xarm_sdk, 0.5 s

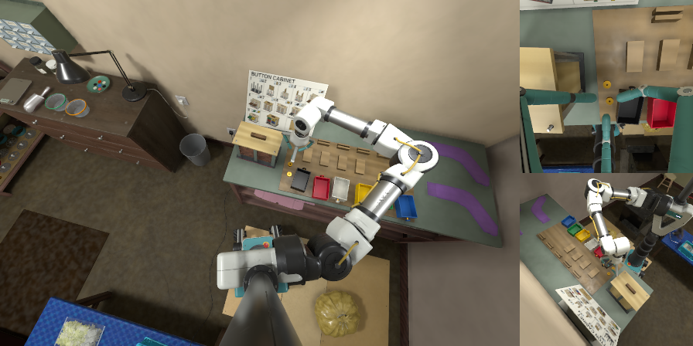R 519 -222 141, 0 0 -100, -79 -62 0, 38, tips 0 -25 168, 22 13 167, -22 13 167. Base. Camera 97 -12 1031, 35 -3 -94, -9 -100 0
arm.set_servo_cartesian([518.7, -222.3, 140.9, -179.7, 0.1, -51.9])
arm.set_gripper_position(184)
arm.move_thumb(0.0, -25.0, 167.5)
arm.move_index(22.0, 13.0, 167.3)
arm.move_middle(-22.2, 12.6, 167.4)
base.move(0.0, 0.0, 0.0)

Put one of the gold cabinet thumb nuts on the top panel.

arm.set_servo_cartesian([510.8, -224.5, 28.4, -180.0, -0.2, -75.5])
arm.move_thumb(0.0, -25.2, 167.6)
arm.move_index(21.3, 12.8, 167.3)
arm.move_middle(-22.3, 12.6, 167.3)
